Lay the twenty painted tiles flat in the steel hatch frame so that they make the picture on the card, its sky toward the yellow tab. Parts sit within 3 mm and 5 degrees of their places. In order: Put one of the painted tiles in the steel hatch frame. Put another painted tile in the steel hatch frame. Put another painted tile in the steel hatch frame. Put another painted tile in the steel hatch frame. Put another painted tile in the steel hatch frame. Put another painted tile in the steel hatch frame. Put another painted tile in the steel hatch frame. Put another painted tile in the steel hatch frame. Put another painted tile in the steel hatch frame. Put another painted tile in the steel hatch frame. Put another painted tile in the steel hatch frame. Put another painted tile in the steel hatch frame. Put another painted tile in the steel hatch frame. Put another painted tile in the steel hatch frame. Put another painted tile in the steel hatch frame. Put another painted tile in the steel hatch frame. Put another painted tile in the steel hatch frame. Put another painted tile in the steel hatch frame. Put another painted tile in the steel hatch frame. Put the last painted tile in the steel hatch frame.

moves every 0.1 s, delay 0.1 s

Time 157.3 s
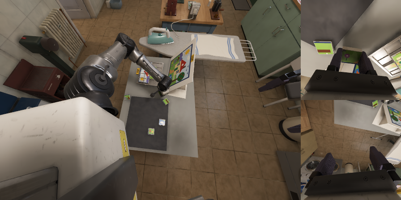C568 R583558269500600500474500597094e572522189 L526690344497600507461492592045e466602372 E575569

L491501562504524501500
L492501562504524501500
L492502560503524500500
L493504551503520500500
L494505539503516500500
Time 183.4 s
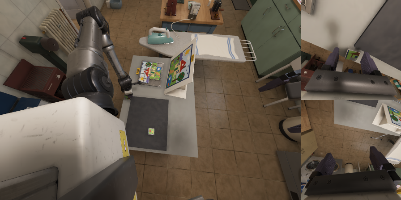C568 R583558269500600500474500597094e572522189 L457691338500600501518501402060e437576376 E575569

L491508495499505500500
L498506499
L499504500
L500503500
hold
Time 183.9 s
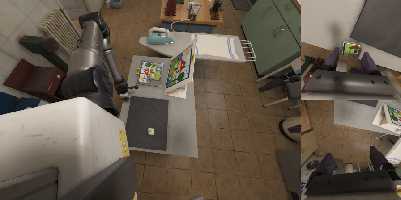C568 R583558269500600500474500597094e572522189 L453694336500600500512500401060e438579376 E575569

hold
hold
hold
L500507500
L500513501500499500500
L500515500
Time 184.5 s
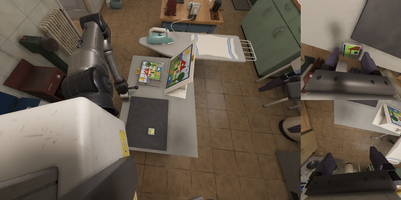C568 R583558269500600500474500597094e572522189 L453697336500600500512500401060e438581376 E575569

L500512500
L500509500
L500506500
hold
hold
